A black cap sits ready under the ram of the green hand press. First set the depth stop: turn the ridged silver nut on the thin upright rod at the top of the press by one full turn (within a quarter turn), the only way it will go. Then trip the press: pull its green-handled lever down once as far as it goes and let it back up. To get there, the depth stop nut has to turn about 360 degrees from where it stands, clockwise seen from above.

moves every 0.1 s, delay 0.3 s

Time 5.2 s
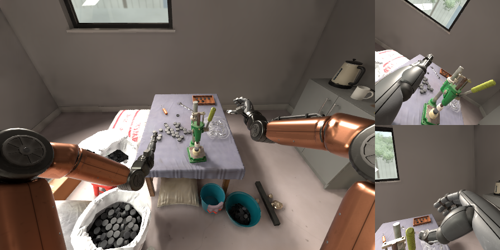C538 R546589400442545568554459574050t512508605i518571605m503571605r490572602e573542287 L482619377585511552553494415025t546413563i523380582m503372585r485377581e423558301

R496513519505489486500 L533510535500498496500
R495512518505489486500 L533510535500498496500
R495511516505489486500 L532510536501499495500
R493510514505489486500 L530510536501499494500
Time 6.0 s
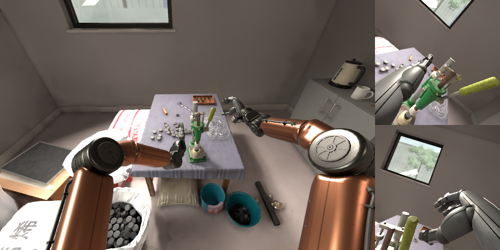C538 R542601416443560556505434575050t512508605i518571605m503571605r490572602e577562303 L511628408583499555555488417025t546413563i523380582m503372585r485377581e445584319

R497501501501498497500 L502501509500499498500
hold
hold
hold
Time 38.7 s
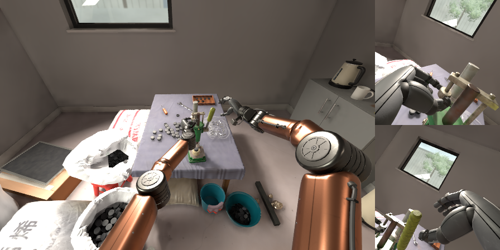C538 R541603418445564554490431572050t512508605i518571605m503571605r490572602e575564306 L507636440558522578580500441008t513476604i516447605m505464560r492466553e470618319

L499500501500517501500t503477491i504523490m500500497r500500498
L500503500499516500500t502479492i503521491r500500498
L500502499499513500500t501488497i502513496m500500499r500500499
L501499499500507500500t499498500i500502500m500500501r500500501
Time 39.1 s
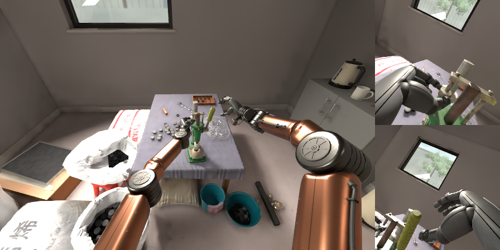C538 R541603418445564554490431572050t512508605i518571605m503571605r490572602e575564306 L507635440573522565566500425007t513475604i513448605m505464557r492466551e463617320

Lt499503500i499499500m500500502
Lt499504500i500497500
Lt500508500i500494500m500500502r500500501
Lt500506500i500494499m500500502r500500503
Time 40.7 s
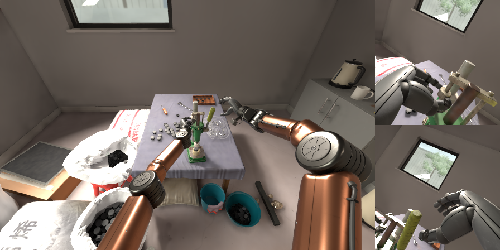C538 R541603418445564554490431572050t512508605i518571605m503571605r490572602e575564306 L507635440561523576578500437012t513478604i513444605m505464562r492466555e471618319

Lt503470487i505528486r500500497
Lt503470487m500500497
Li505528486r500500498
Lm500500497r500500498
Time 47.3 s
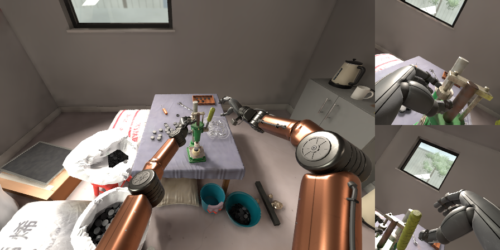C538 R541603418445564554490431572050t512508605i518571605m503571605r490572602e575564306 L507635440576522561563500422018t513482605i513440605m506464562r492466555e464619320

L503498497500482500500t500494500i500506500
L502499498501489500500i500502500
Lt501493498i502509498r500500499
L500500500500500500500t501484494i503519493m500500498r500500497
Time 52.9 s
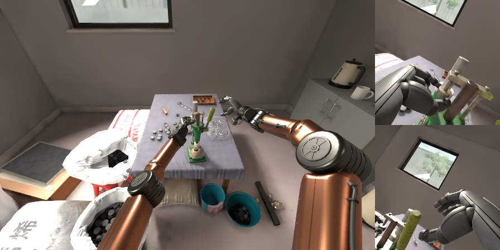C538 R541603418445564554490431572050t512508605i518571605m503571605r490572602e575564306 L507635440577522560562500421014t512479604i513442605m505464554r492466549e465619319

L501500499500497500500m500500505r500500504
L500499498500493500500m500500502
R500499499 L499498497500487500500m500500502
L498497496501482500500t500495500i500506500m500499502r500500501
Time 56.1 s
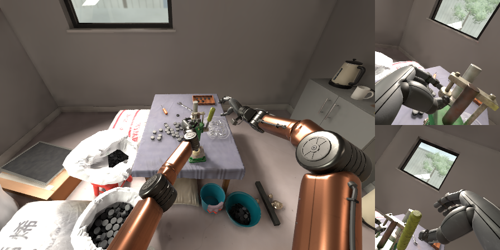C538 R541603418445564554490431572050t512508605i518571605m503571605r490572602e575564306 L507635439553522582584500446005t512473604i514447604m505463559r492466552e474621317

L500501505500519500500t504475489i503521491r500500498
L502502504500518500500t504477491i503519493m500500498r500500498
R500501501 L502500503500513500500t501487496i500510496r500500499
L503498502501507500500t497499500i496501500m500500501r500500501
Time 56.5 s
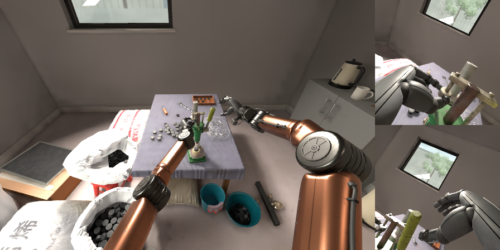C538 R541603418445564554490431572050t512508605i518571605m503571605r490572602e575564306 L507635440567522571573500432006t513474604i515448604m505463556r492466550e467622319

L505498500501501501500t497500500i496497500
L505499499500497501500t498502499i498495500
R501500500 L503499498500492500500t500505499i499494500m500500502r500500502
L501498496500486500500i498494501m500500504r500500503
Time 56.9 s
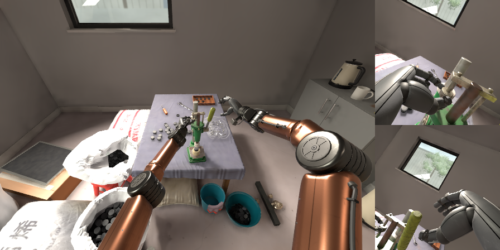C538 R541603418445564554490431572050t512508605i518571605m503571605r490572602e575564306 L506635441576522561562500422010t513478605i516448604m505464555r492466549e465620320

L500498495500482500500t501494499i499502500m500500506r500500505
L501498497501481500500t502479495i501517495m500500503r500500502
L502498498501485500500t504469489i504528489m500500498r500499498
Lt500501501i500499501m500500501r500500501
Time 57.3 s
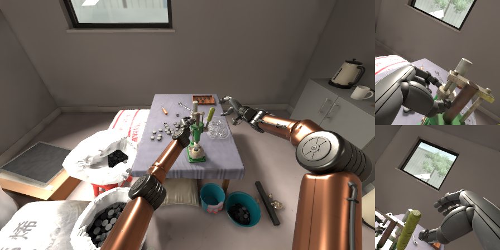C538 R541603418445564554490431572050t512508605i518571605m503571605r490572602e575564306 L507635440566523572574500432017t512481604i513440605m505464559r492466552e467623318

L499499500500498500500t502491498i502512497m500500501r500500501
L499499500t503479492i504523491m500500499r500500499
L500499500500501500500t504472487i505527487m500500497
L500499501500504500500t504470486i504528486
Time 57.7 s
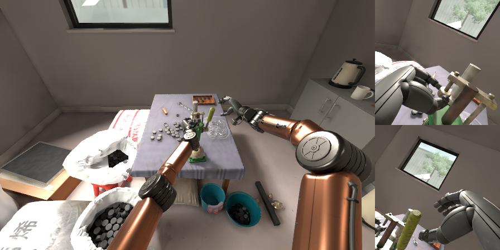C538 R540603418445564554490431572050t512508605i518571605m503571605r490572602e575564306 L507635439553522582584500446007t512474603i513445605m505464560r492466554e475620317

L500499502500509500500t504471486m500500497r500500498
L500501504500514500500r500500498
L500501505500518500500t505473488i505526488m500500497r500500498
R500500501 L501501504500518500500t504474489i504523490r500500498
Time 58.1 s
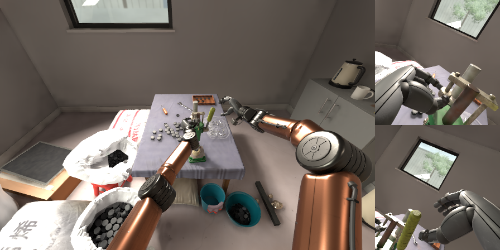C538 R541603418445564554490431572050t512508605i518571605m503571605r490572602e575564306 L507635440556522580582500443005t512473603i514447604m505464558r492465552e471622318

L502502503500516500500t503480493i503516494
R500501501 L502501502500510501500t501492498i501505499m500500501r500500501
Lt499500499i500498500
Lt500502499i500496500
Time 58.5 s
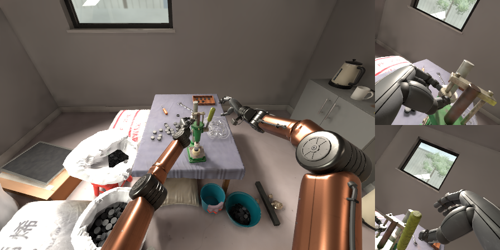C538 R541603418445564554490431572050t512508605i518571605m503571605r490572602e575564306 L507635441573522565566499425006t513475604i513449604m506464555r492465549e465621320

Lt500503499i500495500
R500499500 L502500499
Lt500502500
hold
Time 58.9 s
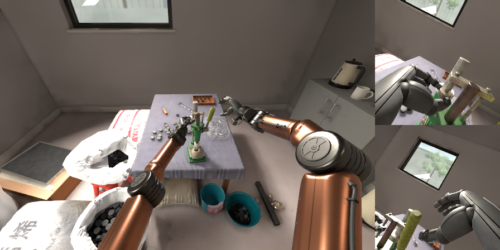C538 R541603418445564554490431572050t512508605i518571605m503571605r490572602e575564306 L507635440576523561562500422011t512478604i513445604m506464556r492465550e466619319

hold
hold
L501500499500498500500
L500500499500495500500
L499498498500489500500
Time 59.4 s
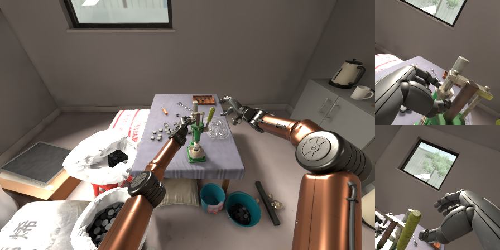C538 R540603418445564554490431572050t512508605i518571605m503571605r490572602e575564306 L507635440576523560562500422015t512480604i513442604m506464556r492465550e465619319

L499497496501483499500t500497501i499496501m500500507r500501505
L500498496501480499500
L503499497500482500500t500497501
L502498498500489501500t500496500
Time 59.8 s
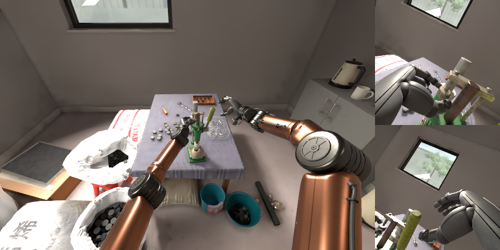C538 R541603418445564554490431572050t512508605i518571605m503571605r490572602e575564306 L507635440569523569571500430015t512480604i513442604m506464556r492466551e467623318

L500498499t500495500
Lt501493498i501508499m500500499r500500499
L499500500500501500500t502482494i503520495m500500498r500500498
L499500501500504500500t503472487i504528489m500500497r500500497
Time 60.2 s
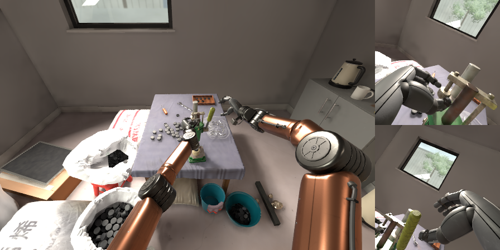C538 R541603418445564554490431572050t512508605i518571605m503571605r490572602e575564306 L507635439552523582584500446013t512476605i512438605m506464562r492466555e475620317

L498500502500508500500t504470486i504526488m500500497
L498500503500513500500t504469485i502527487m500500497r500500498
L499500505500517500500t503470485i500526488m500500497r500500498
L499501504500515500500r500500498
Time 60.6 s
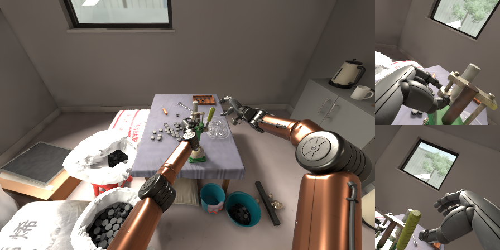C538 R541603418445564554490431572050t512508605i518571605m503571605r490572602e575564306 L507635439556523580582500443006t513473604i518446604m506464560r492466553e471622318

L500502503500511500500t505469485i504524489m500500497r500500498
R500501501 L503503502500511500500t505470486i504521491r500500498
L504504501499510500500t504475490i503516494
L502502502500506500500t501489497i501507498m500500501
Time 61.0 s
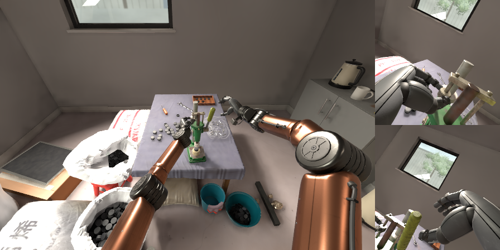C538 R541603419445564554490431572050t512508605i518571605m503571605r490572602e575564306 L507635440571522567568500427006t512475604i514448603m506464557r492466551e466622319

L503501501t499501500i500499500r500500501
L508504498499499501500t499502499i500497500
L506502498499495501500t499503499i500496500
R500500500 L500497497501488500500i500499500e499520495
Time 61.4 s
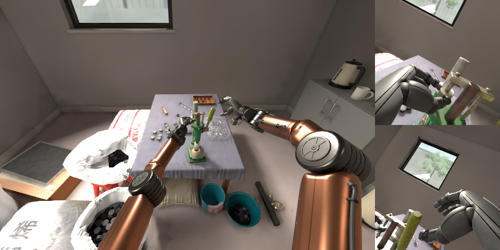C538 R541603418445564554490431572050t512508605i518571605m503571605r490572602e575564306 L507635441578522559560500420008t513477605i513448603m506464555r492466549e468617320

L498495496501482500500t500497501i500496502m499500506r500500506
L498496496501480500500i500496502
L502498497501481500500i500497501
R500499499 L502499498501487500500t500497499i500504499r500500501
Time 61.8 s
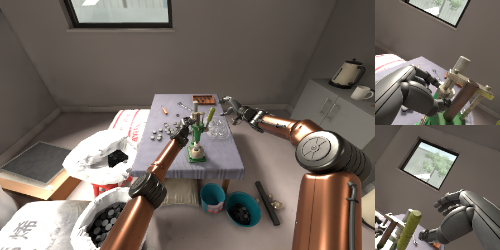C538 R540603418445564554490431572050t512508605i518571605m503571605r490572602e575564306 L507636440570523568570500429014t513479604i513442604m506464556r492466550e467624318

Lt501488496i501514497m500500499r500500498
Lt502476491i503525492m501500498
Lt504469485i505529487m501500497r500500497
R500500500 L499500501500503500500t504469485i505526488m500500497
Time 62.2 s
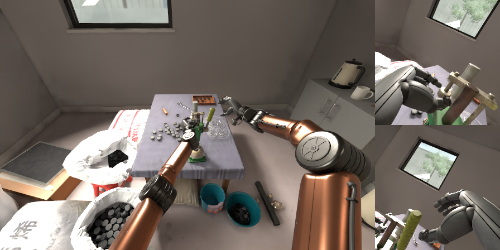C538 R540603418445564554490431572050t512508605i518571605m503571605r490572602e575564306 L507635439553522582584500446011t513476605i513441605m505464562r492466556e475621317

L499500502500507500500t504468484i505525488m500500497r500500498
L499500503499512499500t504469485i505524489m500500497r500500498e479505503
L499501505499517500500t503474489i503519492r500500498
L500502505500517500500t503480492i503514495m500500498r500500498
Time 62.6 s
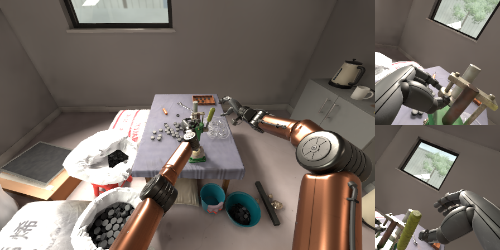C538 R540603418445564554490431572050t512508605i518571605m503571605r490572602e575564306 L507635440555522581583500444006t513473604i513447604m505464558r492466552e473623317

L502502504500513500500t502485495i502509498m500499499r500499498
L504503503500511500500t501490497i501504499r500499499
L505503502500511500500t500493499i500500501m500499501r500499500
R500501501 L502501502t500497500i500502500m500500501r500500501
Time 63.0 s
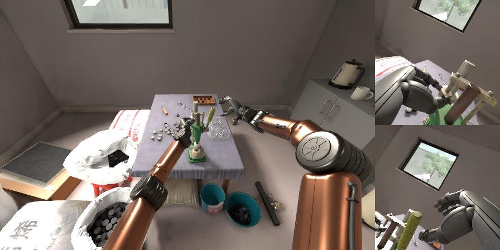C538 R541603418445564554490431572050t512508605i518571605m503571605r490572602e575564307 L507635440571522567569500427006t513474604i513448603m506464555r492466550e466622319

L501499501t499501500i500503499m500501500r500501500
L506502498499499500500t500502500i500501499r500501500
R500499500 L504500497500495500500t500503499i500498499
R501499500 L500497497501488500500
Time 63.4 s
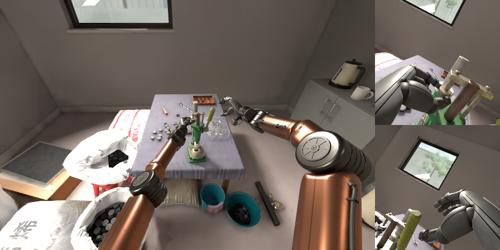C538 R541604418445564554490431572050t512508605i518571605m503571605r490572602e575564306 L507636440578522559561500420010t513477605i513445605m506463556r492466550e467618319

L497495497501482500500t500497500i500498501m500500507r500500506
R500499499 L499496496501480500500t500493499i500502500
L502498497501481500500t502482495i502513497m500499503r500499502
L501499498500487500500t503474490i504525491m500500498r500500498
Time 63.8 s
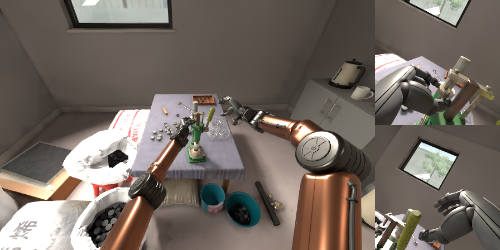C538 R541603418445564554490431572050t512508605i518571605m503571605r490572602e575564306 L507636440570523568570499429013t513479604i513442604m506464555r492466550e467624318

Lt503471486i504526488
Lt504471486i503526488m500500497r500500498
Lt504470485m500500497r500500498
L499499502500504501500r500500498
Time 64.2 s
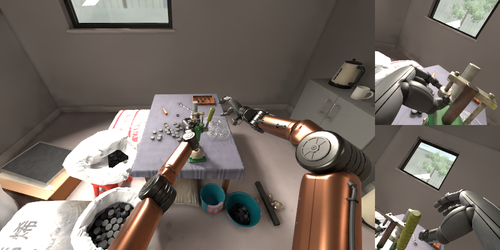C538 R540603418445564554490431572050t512508605i518571605m503571605r490572602e575564306 L507636439552523582584499446006t513473604i516446604m506464559r492466553e475621317

L499500502500508500500t505471486i504523489m500500497r500500498
L498501504500512500500t505474488i504521491r500500498
L500501506500517500500t505480492i502515494m500499498r500499498
R500501501 L500501506500517500500t503485495i501510497
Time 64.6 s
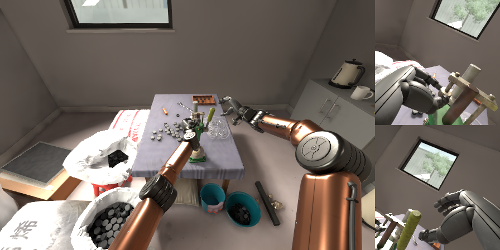C538 R541603418445564554490431572050t512508605i518571605m503571605r490572602e575564306 L507635439555523580583500444005t511473603i513447604m506464556r492466550e472623318

L502502504500513500500t502490497i501505499m500499501r500499500
L504502503500511501500t501494499i500498501m500500502r500499501
L505503502500511501500t501494499r500500502
L503501502501507500500t500497499i500501500r500500501
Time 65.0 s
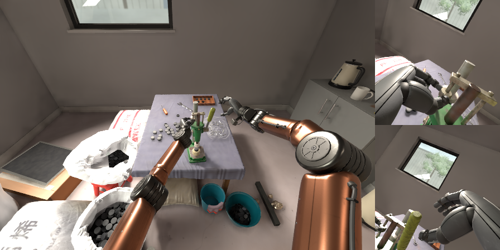C538 R541603418445564554490431572050t512508605i518571605m503571605r490572602e575564307 L507635440571522567569499428006t512475604i513450603m506463554r492465548e466623319

L500498501501503500500t499500500m500500498r500500499
Lt499502500i500503499m500500498
R500499500 L500498500t500504500i501501499
hold
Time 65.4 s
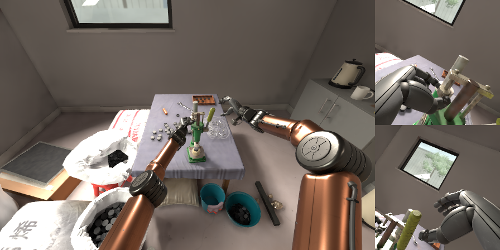C538 R541603418445564554490431572050t512508605i518571605m503571605r490572602e575564306 L507636440578522559560500420010t513476604i513444604m506463556r492465550e467618319

hold
R499499499 L501500498500497500500e493509499
L501499498500494500500e493515498
L499498498500489500500i500502499
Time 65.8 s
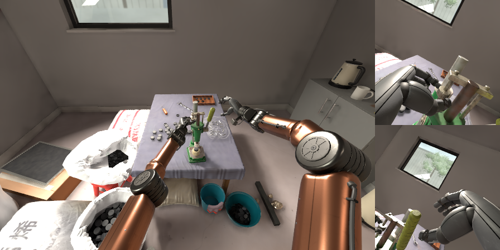C538 R541603418445564554490431572050t512508605i518571605m503571605r490572602e575564306 L507636440578522558560500420013t512479604i513444604m506463554r492465548e468617319

L499498496500484500500i499500500m500500502r500501502e502515496
L499497496501481500500t500496500i499495502m499500509r500501507e511505497
L501498497501481500500
L503499498501486500500t500496500
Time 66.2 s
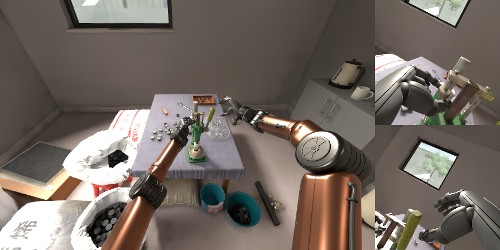C538 R541603418445564554490431572050t512508605i518571605m503571605r490572602e575564306 L507636440570523567569499428014t512480604i513444603m506463554r492465548e466624318

Lt500496500
L499499499500498500500t500498500i500504500
L499500500t502488496i502515496m500500498r500500499
L499501501500502500500t503476490i504525491m500500497r500500497
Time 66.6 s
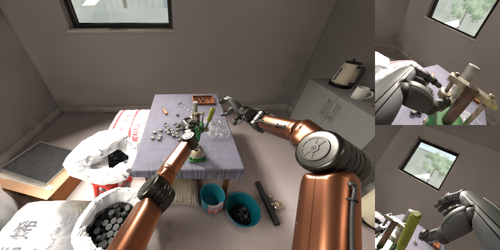C538 R540603418445564554490431572050t512508605i518571605m503571605r490572602e575564306 L507635439553522582584500445013t512476604i513439605m505463562r492466555e475621317

L498500501500506500500t504470486i505527488
L498500502500511500500i503525489m500500497r500500498
L499500504499516500500t503470486r500500498
L499501504499517500500m500500497r500500498
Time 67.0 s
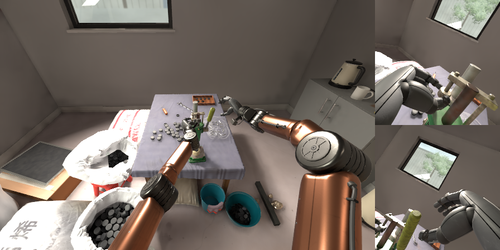C538 R540603418445564554490431572050t512508605i518571605m503571605r490572602e575564306 L507636440554522581583500444006t513473604i515446604m505463560r492466553e473622317

L500501504500514500500r500500498
L501502503500511500500t503470486i503523490m500500497r500500498
L504503501500511500500t503471487i503521491r500500498
L502501502500508500500t501485495i501511496m500500499r500500499
